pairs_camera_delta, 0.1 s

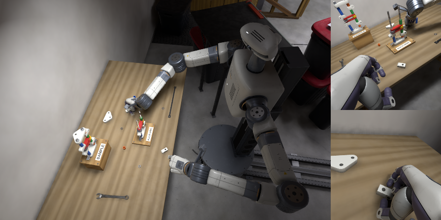R -241 6 1401, -26 64 72, -54 -71 44, 18, tips 16 24 106, 17 70 108, 6 43 74, -10 40 66, -21 39 59. L 71 255 1052, 13 24 96, 94 29 -20, 16, tips 18 -26 107, 17 -68 108, 6 -44 74, -10 -40 66, -21 -39 59. Base. Camera 1157, -4 -56 -83

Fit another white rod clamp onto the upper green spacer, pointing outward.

R: position x=+0 y=+0 z=+0 grip=-4 thumb thumb_x=+1 thumb_y=+5 thumb_z=+0 index index_x=+1 index_y=-5 index_z=+0 middle middle_x=+0 middle_y=+0 middle_z=+0 ring ring_x=+1 ring_y=+0 ring_z=+0 little little_x=-1 little_y=+0 little_z=-1 | L: grip=-1 thumb thumb_x=+0 thumb_y=+0 thumb_z=+0 index index_x=+1 index_y=+0 index_z=+0 middle middle_x=+0 middle_y=+0 middle_z=-1 ring ring_x=+0 ring_y=+0 ring_z=+0 little little_x=+0 little_y=+0 little_z=+0 | base forward=+0 left=+0 turn_left=+0.0
